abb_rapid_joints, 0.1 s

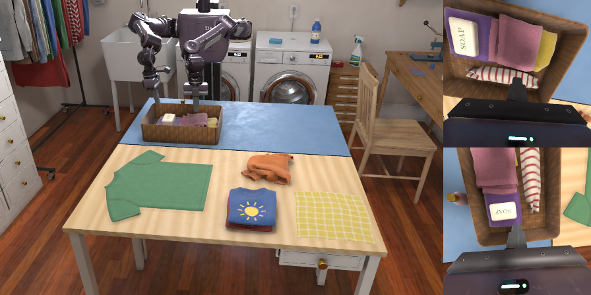R joints 109 17 -118 53 -72 34 40, 657 -150 152, 7 18 -98, 100 -2 7, 0. L joints 109 -12 -142 39 -59 49 -24, 671 36 130, 10 1 -99, -12 99 0, 0. Torso joints 661. Base. Camera 2240 297 870, -85 -8 -51, -9 100 0
T_ROB_R: MoveAbsJ [108.7,16.7,-118.2,52.9,-71.7,33.6,39.7], vmax, fine, tool0;
T_ROB_R: g_MoveTo 0.0;
T_ROB_L: MoveAbsJ [108.9,-11.6,-142.3,39.4,-59.3,48.7,-24.3], vmax, fine, tool0;
T_ROB_L: g_MoveTo 0.0;
Set_torso [661.1];
Set_base [0.0,0.0,0.0];

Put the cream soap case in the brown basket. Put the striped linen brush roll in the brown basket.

T_ROB_R: MoveAbsJ [108.6,17.7,-117.6,53.5,-72.1,34.6,39.3], vmax, fine, tool0;
T_ROB_R: g_MoveTo 2.3;
T_ROB_L: MoveAbsJ [109.1,-12.2,-143.3,40.3,-57.2,49.6,-27.9], vmax, fine, tool0;
T_ROB_L: g_MoveTo 1.9;
Set_base [0.0,-0.1,0.0];
